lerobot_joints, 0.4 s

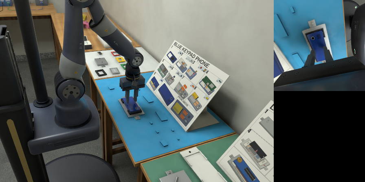R joints 2 16 121 0 43 88, 340 -7 851, 0 0 -100, -100 0 0, 30. Torso joints 426. Base. Camera -4 -788 1460, 36 76 -55, 92 -39 7
{"j1.pos": 1.5, "j2.pos": 15.7, "j3.pos": 121.1, "j4.pos": -0.1, "j5.pos": 42.9, "j6.pos": 88.4, "grip.pos": 27, "t1.pos": 425.7, "forward.pos": 0.0, "left.pos": 0.0, "turn_left.pos": 0.0}

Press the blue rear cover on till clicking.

{"j1.pos": 1.4, "j2.pos": -2.3, "j3.pos": 125.2, "j4.pos": -0.3, "j5.pos": 42.7, "j6.pos": 88.7, "grip.pos": 67, "t1.pos": 425.8, "forward.pos": 0.0, "left.pos": -0.2, "turn_left.pos": 0.0}
